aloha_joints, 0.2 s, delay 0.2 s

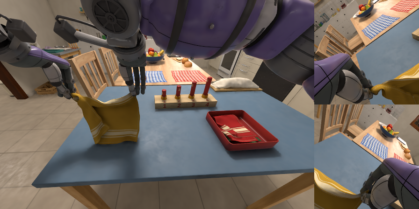R joints 151 15 -83 101 -105 95 -96, 537 53 178, 1 0 -100, 100 1 1, 0, tips 16 44 122, 22 56 125, 5 52 124, -13 50 122. L joints 144 65 -75 116 79 -89 50, 535 247 178, 0 0 -100, -100 0 0, 0, tips 14 -42 125, 23 -51 126, 5 -47 126, -12 -47 122. Torso joints 203. Base. Camera 234 -4 338, 82 -4 -57, -5 -100 0
[2.518, 1.136, -1.313, 2.027, 1.381, -1.555, 0.875, 0.00, 0.014, -0.042, 0.125, 0.023, -0.051, 0.126, 0.005, -0.047, 0.126, -0.012, -0.047, 0.122, 2.628, 0.259, -1.454, 1.758, -1.839, 1.659, -1.680, 0.00, 0.016, 0.044, 0.122, 0.022, 0.056, 0.125, 0.005, 0.052, 0.124, -0.013, 0.050, 0.122, 0.203, 0.000, 0.000, 0.000]

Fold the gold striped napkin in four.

[2.467, 1.069, -1.387, 1.898, 1.323, -1.462, 0.829, 0.00, 0.017, -0.060, 0.118, 0.020, -0.039, 0.121, 0.005, -0.042, 0.123, -0.012, -0.048, 0.122, 2.556, 0.242, -1.504, 1.632, -1.897, 1.573, -1.771, 0.00, 0.017, 0.058, 0.115, 0.020, 0.043, 0.120, 0.005, 0.049, 0.122, -0.013, 0.050, 0.122, 0.203, 0.000, 0.000, 0.000]
